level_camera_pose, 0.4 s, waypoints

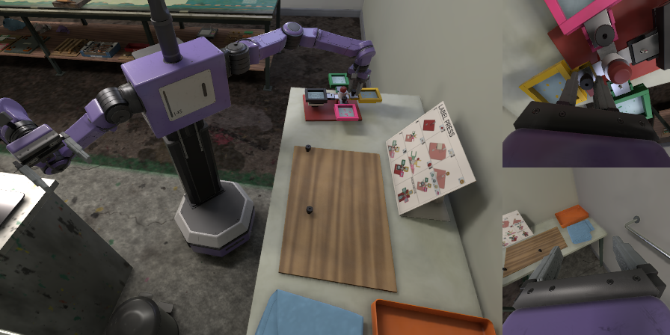R -458 490 410, 76 36 -54, -57 -3 -82, 94. L 470 875 1193, 0 100 0, -74 0 67, 31. Base. Camera 986, -4 77 63, 100 5 0
R386623352576536446443497418094 L617719548500600500426500567031 B500500500

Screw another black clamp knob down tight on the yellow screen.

L618719548500600500402500478031
